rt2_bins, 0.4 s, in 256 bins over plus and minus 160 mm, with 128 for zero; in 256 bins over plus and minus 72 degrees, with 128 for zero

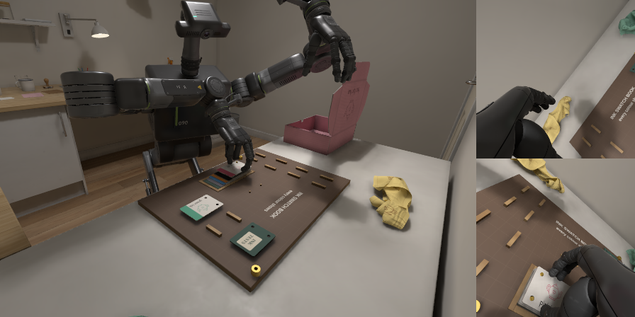R 443 31 805, 2 -1 -100, 94 33 1, 43, tips 14 17 124, 24 74 125, 6 77 126, -10 42 56, -22 42 51. L 542 210 1067, 0 0 -100, -100 0 0, 96, tips 15 12 123, 21 -106 124, 4 -106 125, -13 -107 122, -28 -104 102. Camera 1016 -289 1121, -79 44 -42, 47 88 4

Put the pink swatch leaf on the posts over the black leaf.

0 128 128 126 128 128 128 181 128 128 128 128 128 128 128 128 128 128 128 128 128 128 128 128 128 128 128 128 128 0 128 128 128 128 128 128 128 128 128 128 128 128 128 128 128
